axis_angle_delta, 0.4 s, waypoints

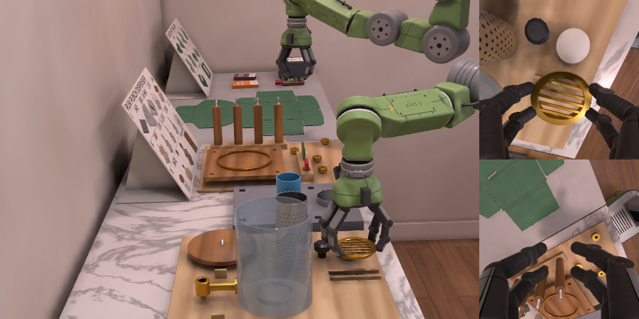R 420 -516 208, 5 6 -100, -77 63 0, 30, tips 18 -23 147, 18 23 146, -18 23 146, -18 -23 146. L 522 358 77, 1 0 -100, -100 -9 -1, 69, tips 19 45 147, 18 -39 146, -18 -39 146, -18 44 147. Base. Camera 914 1474 697, -14 -93 -35, -99 17 -4

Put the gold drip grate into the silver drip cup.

right position: 0.0 0.0 -0.1; rotation: 0.95 0.31 -0.08 0.1; gripper: 3.1; thumb: 0.0 -0.1 0.0; index: 0.0 0.0 0.1; middle: 0.0 0.0 0.1; ring: 0.0 0.0 0.1
left position: -2.5 -14.3 2.6; rotation: -0.78 0.63 0.00 0.6; gripper: 5.4; thumb: 0.0 -0.4 0.0; index: 0.0 1.0 -0.1; middle: 0.0 1.1 -0.2; ring: 0.0 -1.5 -0.2
base: 0.0 0.0 0.0
